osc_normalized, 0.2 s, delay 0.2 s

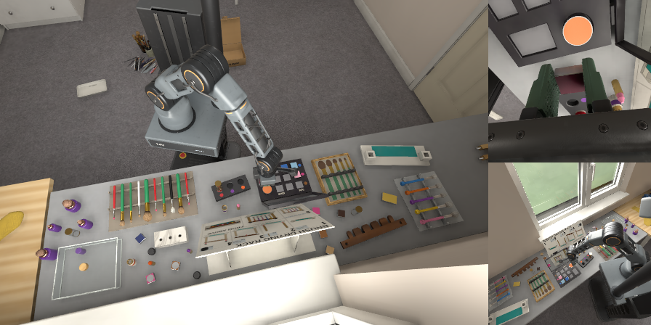R 257 407 880, 0 0 -100, 96 28 0, 29. Base. Camera 633 385 1804, -43 -7 -90, -17 98 1

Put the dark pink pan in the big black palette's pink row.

[-0.090, 0.070, -0.084, -0.010, 0.003, 0.039, 0.43, 0.000, 0.000, 0.000]
